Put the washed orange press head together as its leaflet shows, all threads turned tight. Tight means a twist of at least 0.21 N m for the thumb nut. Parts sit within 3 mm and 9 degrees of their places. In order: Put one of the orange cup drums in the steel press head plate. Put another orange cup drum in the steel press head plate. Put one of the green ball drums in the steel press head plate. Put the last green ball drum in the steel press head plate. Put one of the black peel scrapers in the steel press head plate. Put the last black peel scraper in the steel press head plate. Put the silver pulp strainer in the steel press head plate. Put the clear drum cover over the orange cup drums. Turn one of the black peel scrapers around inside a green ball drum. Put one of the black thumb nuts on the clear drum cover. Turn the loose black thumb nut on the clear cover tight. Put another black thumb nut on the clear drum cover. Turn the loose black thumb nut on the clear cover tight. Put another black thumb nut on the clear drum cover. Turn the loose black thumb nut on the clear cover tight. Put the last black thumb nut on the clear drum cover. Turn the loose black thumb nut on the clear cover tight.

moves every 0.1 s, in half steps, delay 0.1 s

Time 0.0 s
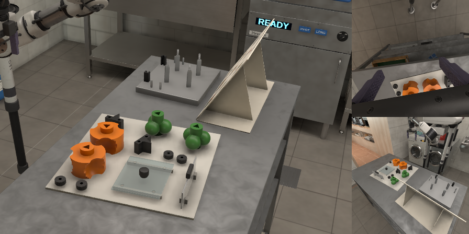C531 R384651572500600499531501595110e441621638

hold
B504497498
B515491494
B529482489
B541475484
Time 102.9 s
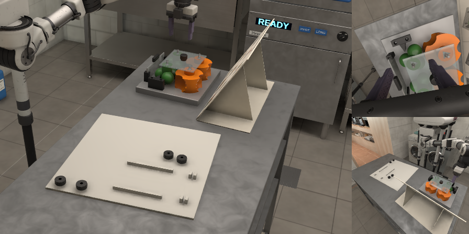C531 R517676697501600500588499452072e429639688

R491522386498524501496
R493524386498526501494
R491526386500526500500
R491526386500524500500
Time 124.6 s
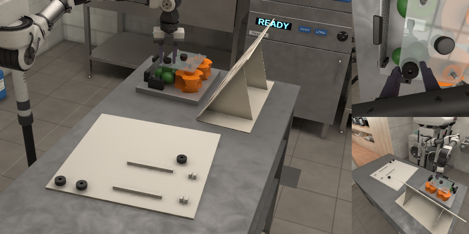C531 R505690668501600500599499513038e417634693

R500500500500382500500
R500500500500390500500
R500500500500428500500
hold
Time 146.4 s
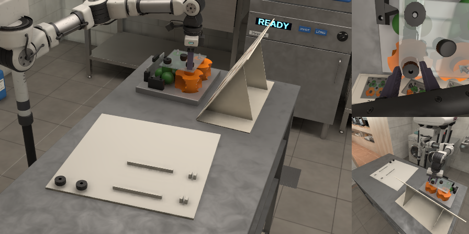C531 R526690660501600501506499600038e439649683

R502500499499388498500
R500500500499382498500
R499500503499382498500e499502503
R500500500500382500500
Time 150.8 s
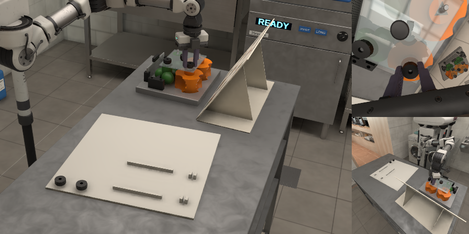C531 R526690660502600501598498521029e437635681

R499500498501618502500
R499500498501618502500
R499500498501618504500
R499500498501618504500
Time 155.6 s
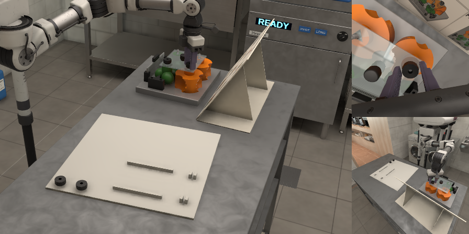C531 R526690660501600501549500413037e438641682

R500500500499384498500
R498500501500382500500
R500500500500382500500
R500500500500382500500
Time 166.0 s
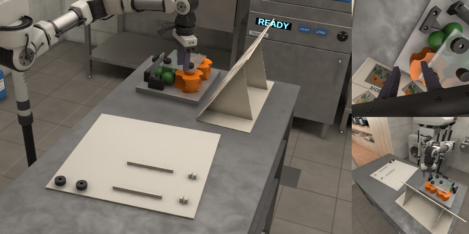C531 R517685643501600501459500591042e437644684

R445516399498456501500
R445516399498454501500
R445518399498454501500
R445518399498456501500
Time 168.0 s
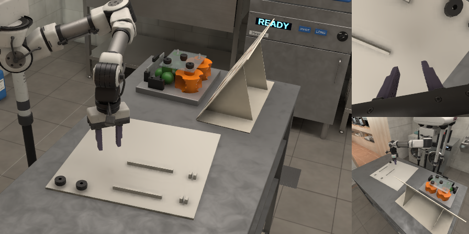C531 R461702540500600501409501458045e464634632

R445518401500456500500e510516392
R449516406499458498500
R454514414497462499500
R466510434497470499500
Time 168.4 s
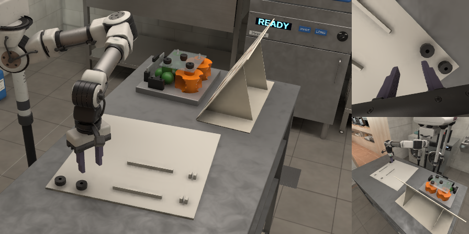C531 R450706520500600501426501432045e466637611

R475508454500480500500
R487504477500490500500
hold
hold
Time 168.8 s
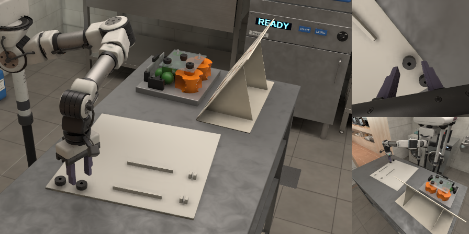C531 R446707511500600501435501424045e465637599

hold
R500516500
R503534501498500501500
R503542501
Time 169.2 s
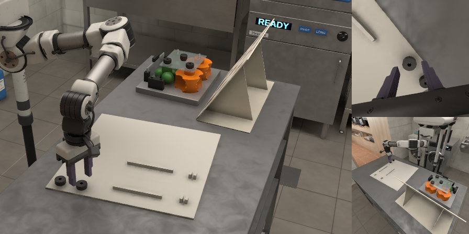C531 R446709512500600500435500424045e465638599

R501536502
R498522501
hold
hold
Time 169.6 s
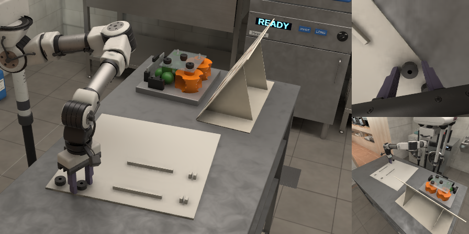C531 R446716512500600500435500424045e466641599

R500498500499500498460
R500500500499500498460
R500500500500500500460
hold
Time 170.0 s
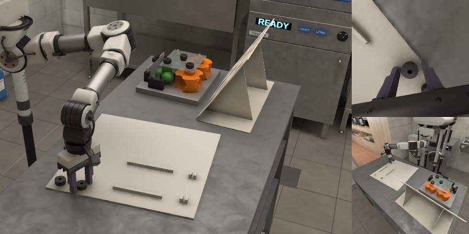C531 R446716512500600500435500424045e466641599

hold
R500500500500500500466
hold
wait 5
R503474501500498500500
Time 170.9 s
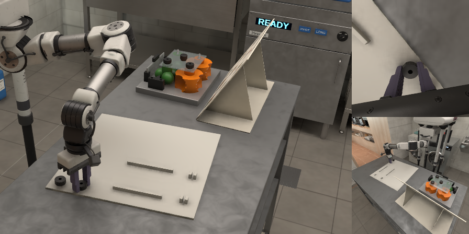C531 R446715512500600500435500424027e466641599

R505448507500496500500
R512428528500484500500
R518424551500470500500e500474559
R530436577500458500500e505490585
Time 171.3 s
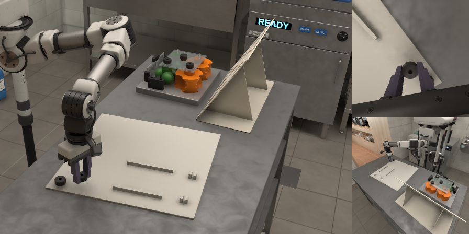C531 R447707514500600499439500421027e465636603

R536454593500448500500e502492599
R539472603502442499500e498500607
R538482605503442501500e494510608
R540490607501442502500e486508609
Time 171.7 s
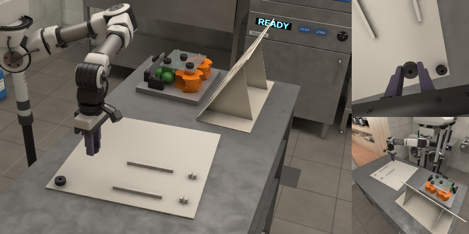C531 R454696532501600499470499405027e465634623

R540490607500440500500e475496609
R540490607502440499500
R538490607502440499500
R540492605500440500500
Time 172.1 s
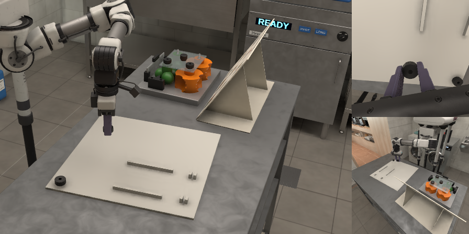C531 R462694554501600499511499401027e461634645

R540490605500440500500
R540490605501442502500e451512588
R540490607503442501500e455530582
R540492607502440499500e450524575
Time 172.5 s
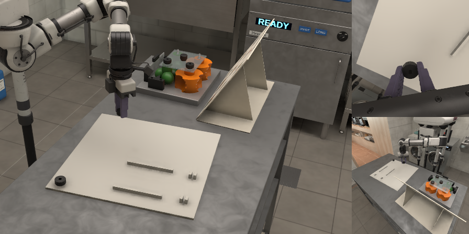C531 R470692576501600499552499414027e450633665

R540490607502440499500
R540490605500440500500
R542490604500442500500
R540490605502442499500
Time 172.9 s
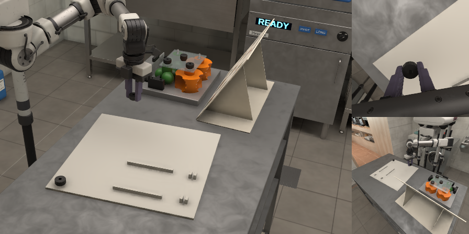C531 R478690598500600499583499444027e438636680

R540490607502440499500
R540492607500440500500
R540492605500440500500e455500529
R540490605502442499500
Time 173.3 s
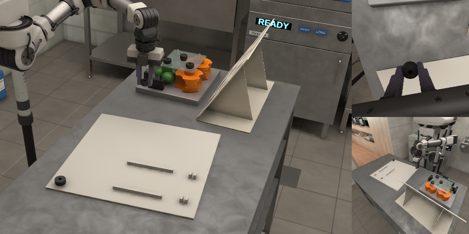C531 R487688620501600499599499483027e426634688

R540490605502442499500
R540490607500440500500
R540490607500440500500
R540492607502442499500
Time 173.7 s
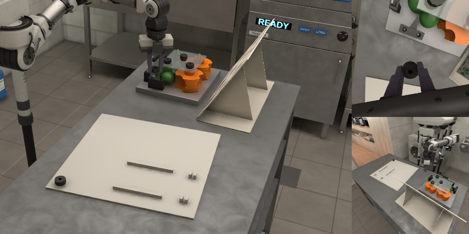C531 R495686641501600499597500525027e419633692

R540492605502442499500
R540490605502440499500e498500501
R540490607501440497500e504504501
R542492606500442500500
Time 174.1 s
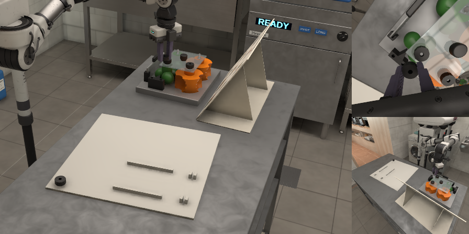C531 R503684663501600500578500563027e417632692

R542494604500442500500
R537500597502446499500
R532504584502452499500
R524510561502464499500
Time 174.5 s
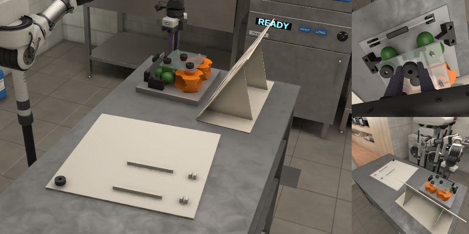C531 R511683685501600499546500589027e421633691

R516514539502478499500
R509512518
hold
R502500499500500500500
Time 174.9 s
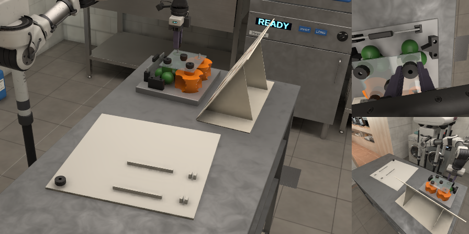C531 R515685694501600500529500596027e424635690

hold
R499500498
hold
hold
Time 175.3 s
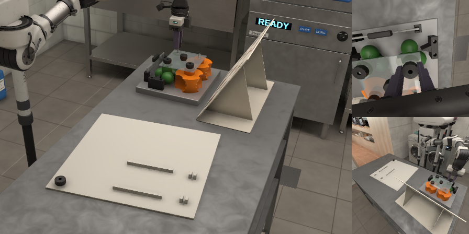C531 R515685694501600500529500596027e424635690

R503506501
R507512502499500498500
R504518501
R502518499
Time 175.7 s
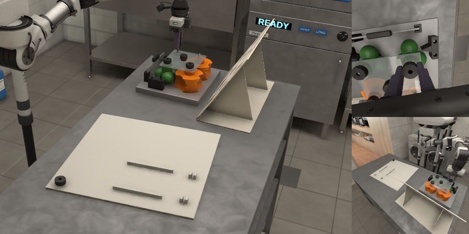C531 R516686694501600500529500596027e424636690

R500518500
R500514500
R500510500
hold
